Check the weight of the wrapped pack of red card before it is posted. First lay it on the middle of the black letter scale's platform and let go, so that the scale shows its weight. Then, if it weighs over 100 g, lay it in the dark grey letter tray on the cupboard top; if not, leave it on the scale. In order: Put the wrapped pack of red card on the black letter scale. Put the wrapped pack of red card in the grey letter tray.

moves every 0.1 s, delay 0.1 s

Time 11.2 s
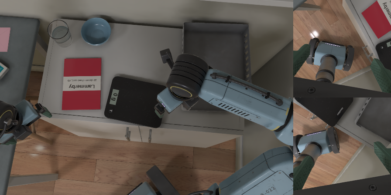C576 R516691294500600501577500563110e582646260 L413702278500600501577500563110e391660208

hold
L499507501503499499500
L498517504507497498485
L498528507511495496500
L500534511514493494479
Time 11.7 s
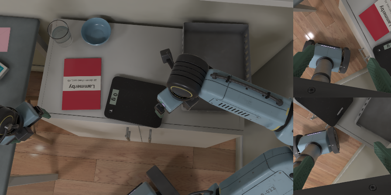C576 R516691294500600501577500563110e582646260 L413707279502600508575494565095e388661206

L503539515515492493500
L506539520516492493474
L510539524516491493500
L513538528515491492474
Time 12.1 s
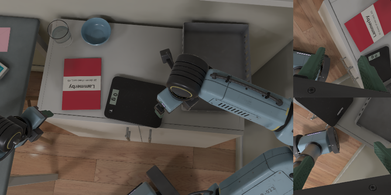C576 R516691294500600501577500563110e582646260 L415724287509595531566471570055e379671202

L516538531515490492500
L517537534515489492460
L518535536514489492500
L518534538513488492500
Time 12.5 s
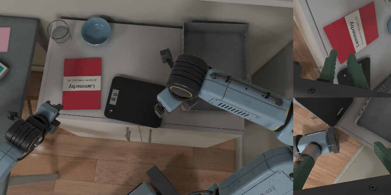C576 R516691294500600501577500563110e582646260 L422740301514584552550449570013e380684205

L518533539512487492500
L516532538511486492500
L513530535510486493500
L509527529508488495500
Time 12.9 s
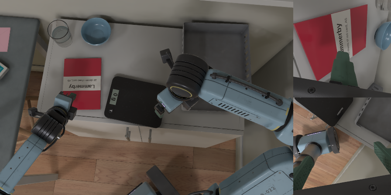C576 R516691294500600501577500563110e582646260 L429754317512573568529432567000e390697212

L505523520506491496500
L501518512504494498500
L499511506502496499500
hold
